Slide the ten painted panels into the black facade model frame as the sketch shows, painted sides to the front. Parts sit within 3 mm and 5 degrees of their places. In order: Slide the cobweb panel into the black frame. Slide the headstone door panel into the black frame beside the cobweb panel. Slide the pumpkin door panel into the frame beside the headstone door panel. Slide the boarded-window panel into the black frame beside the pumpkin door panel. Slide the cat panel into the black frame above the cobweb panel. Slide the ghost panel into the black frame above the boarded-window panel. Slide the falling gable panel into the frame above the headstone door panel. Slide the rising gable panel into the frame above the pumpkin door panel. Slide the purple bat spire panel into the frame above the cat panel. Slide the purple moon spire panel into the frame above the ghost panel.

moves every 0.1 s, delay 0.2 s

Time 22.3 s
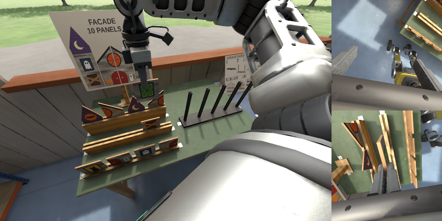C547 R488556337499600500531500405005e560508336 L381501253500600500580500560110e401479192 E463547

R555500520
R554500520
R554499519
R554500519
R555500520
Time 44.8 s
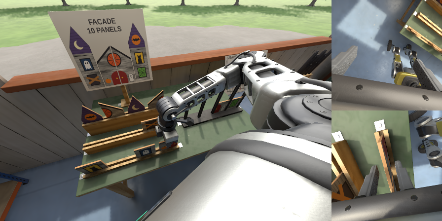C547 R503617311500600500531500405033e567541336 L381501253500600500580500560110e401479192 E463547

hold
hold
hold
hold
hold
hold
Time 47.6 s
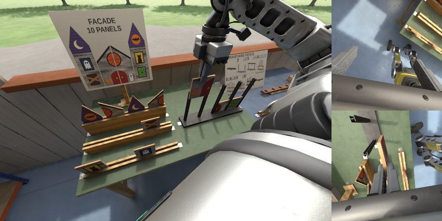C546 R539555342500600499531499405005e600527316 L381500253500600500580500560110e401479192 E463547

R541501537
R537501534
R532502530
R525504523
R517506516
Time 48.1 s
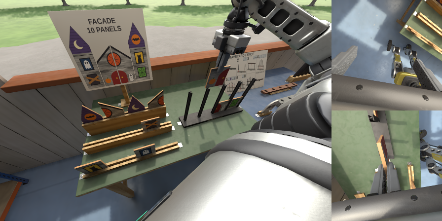C547 R559555360500600499531499405005e604528312 L381500253500600500580500560110e401479192 E463547

R508507509
R502506503
hold
R499501500
hold
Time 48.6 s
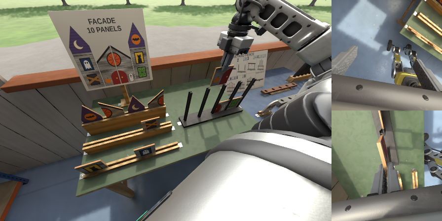C547 R564558364500600500531500405005e604528311 L381500253500600500580500560110e401479192 E463547

hold
R500502500
R500505500
R500508500
R500511500
R500518500
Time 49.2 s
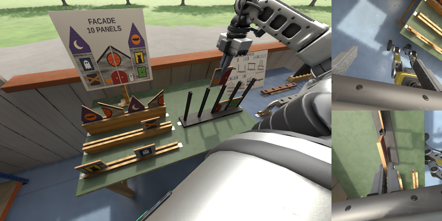C546 R563560365500600500531500405005e604528311 L381500253500600500580500560110e401479192 E463547

R500528500
R500541500
R500551500
R500556500
R500557500
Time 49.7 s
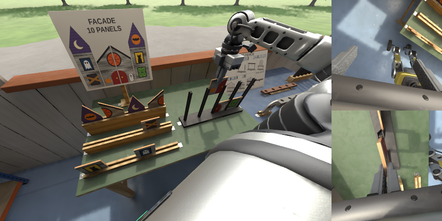C546 R563578365500600500531500405005e606529308 L381500253500600500580500560110e401479192 E463547

R500556500
R500553500
R500545500
R500537500
R500526500
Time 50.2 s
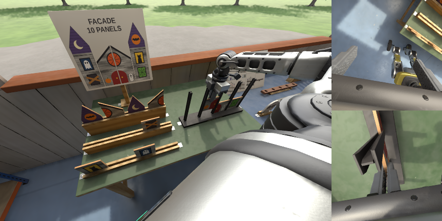C547 R563606364500600500531500405005e605530310 L381500253500600500580500560110e401479192 E463547

R500516500
R500508500
hold
hold
hold
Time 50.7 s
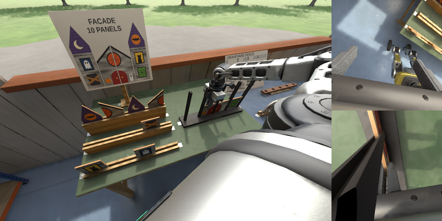C546 R563614365500600500531500405005e603531312 L381500253500600500580500560110e401479193 E463547

R500500500500500500528
hold
hold
hold
R500495500
R500485501
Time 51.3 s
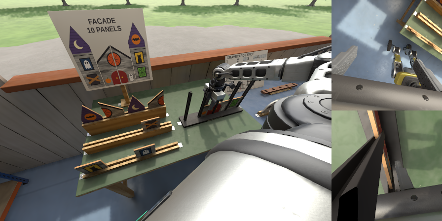C547 R563614364500600500531500405033e603531312 L381500253500600500580500560110e401479192 E463547

R500472501
R500458500
R500448500
R500444499
R498443499
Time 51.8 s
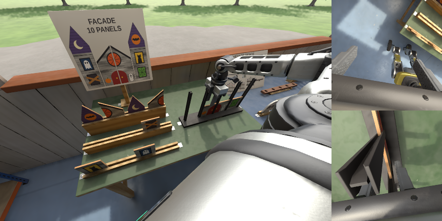C547 R563600365500600500531500405033e606529308 L381500253500600500580500560110e401479192 E463547

R494444498
R482454493
R464471486
R451486481
R446495480
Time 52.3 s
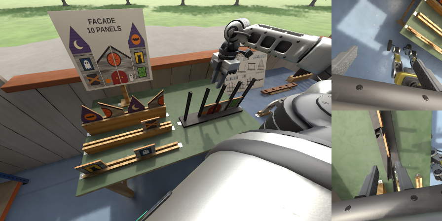C546 R558573363500600500531500405033e605528310 L381500253500600500580500560110e401479192 E463547

R445499479
R445500479
R445501479e470498527 Le500500500
R445501479
R446501479
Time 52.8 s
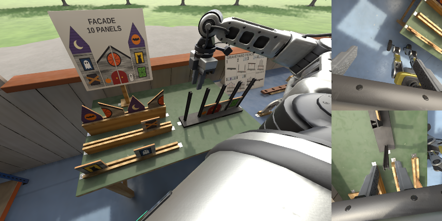C546 R530571352500600500531500405033e592528324 L381500253500600500580500560110e401479192 E463547

R446504478
R446508479
R447513480
R451522481e455504516
R456531483
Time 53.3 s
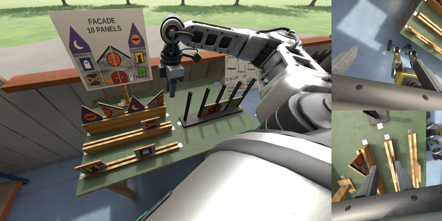C546 R501573340501600500531500405033e569529337 L381500253500600500580500560110e401479192 E463547

R466537487
R478540491
R489535496
R495524498
R498514500
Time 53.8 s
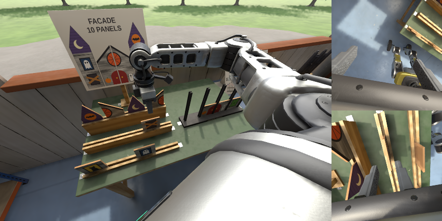C547 R483591333501600500531499405033e554536340 L381500253500600500580500560110e401479193 E463547

R500507500
R501504500
hold
R500500500
hold
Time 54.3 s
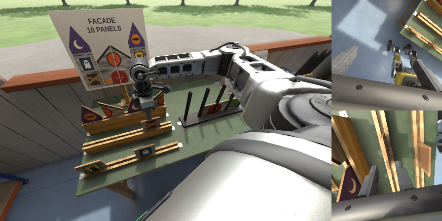C546 R482597333500600500531500405033e553537340 L381500253500600500580500560110e401479193 E463547

hold
R500508500
R500516499
R500521499
R500520500
R500517500
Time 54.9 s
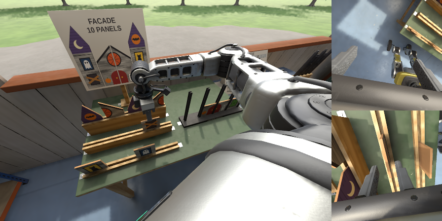C547 R482601333500600500531500405033e553540339 L381500253500600500580500560110e401479193 E463547

R500511500
R500506500
hold
hold
R500499500500500500467
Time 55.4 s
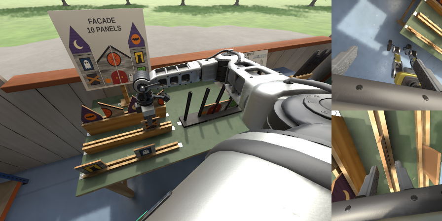C547 R482607333500600500531500405033e553542339 L381500253500600500580500560110e401479193 E463547

hold
hold
hold
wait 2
R500494500
R500485500
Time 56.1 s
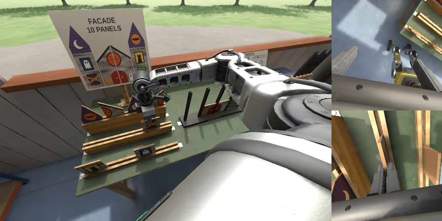C547 R482607333500600500531500405005e553542339 L381500253500600500580500560110e401479193 E463547

R500474500
R500465500
R500455500
R501449500
R504447502e502476501
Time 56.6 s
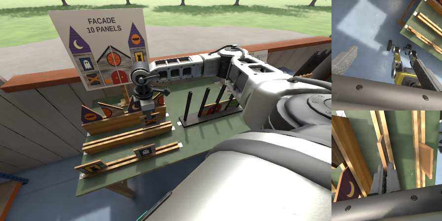C547 R482595333500600500531500405005e553536340 L381500253500600500580500560110e401479192 E463547

R508448504e506475500 Le500499499
R515451507
R523456509
R532462513
R539470516
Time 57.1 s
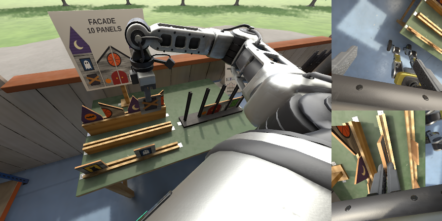C546 R487568335500600500531500405005e559525339 L381500253500600500580500560110e401479192 E463547

R544479519
R547487520
R548493520
R549497520
R549499520
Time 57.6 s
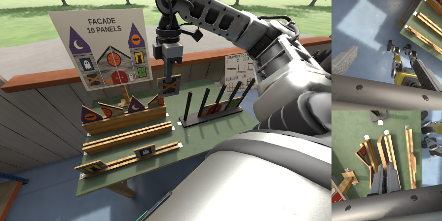C547 R509556344500600500531500405005e578524332 L381500253500600500580500560110e401479192 E463547

R548500520
R544501519
R538502517
R529504512
R519505508
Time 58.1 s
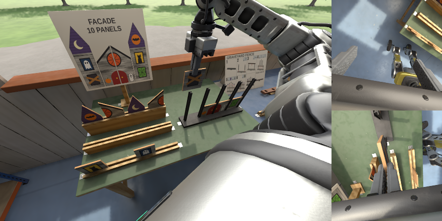C547 R534555354500600499531500405005e594526322 L381500253500600500580500560110e401479192 E463547

R509506504
R503506502
hold
hold
hold
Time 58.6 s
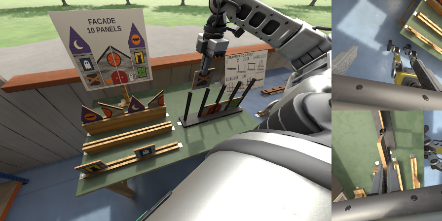C547 R541558357500600500531500405005e597527319 L381500253500600500580500560110e401479192 E463547

R499502499
R499505500
R500508500
R500511500
R501519500
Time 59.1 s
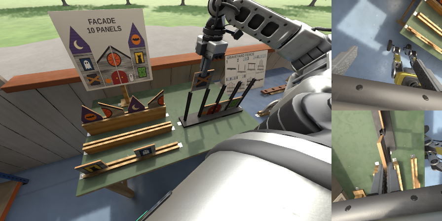C547 R541560357500600500531500405005e597527319 L381500253500600500580500560110e401479192 E463547

R500528500
R500540500
R500551500
R500556500
R500557500
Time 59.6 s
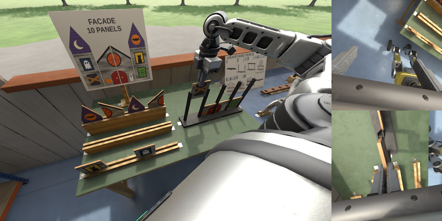C546 R541578357500600500531499405005e599529317 L381500253500600500580500560110e401479192 E463547

R500556500
R499554500
R499546500
R500537500
R500526500
